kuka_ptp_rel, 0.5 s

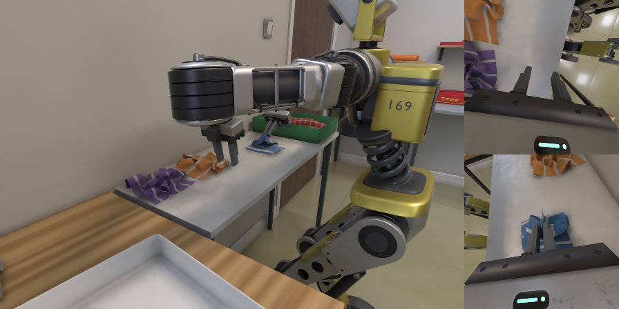R joints 44 62 -56 90 -58 66 -82, 435 -215 69, 1 79 -61, 100 -1 0, 8. L joints 95 78 -101 135 -86 73 -35, 303 230 123, 0 -24 -97, -100 1 0, 40. Torso joints 335. Base. Camera -150 805 413, 57 -75 -35, -79 -61 1

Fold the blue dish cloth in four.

R: PTP_REL {A1 8.39, A2 -2.14, A3 -3.35, A4 8.85, A5 -11.74, A6 0.44, A7 18.07}
R: GRIP(5.9)
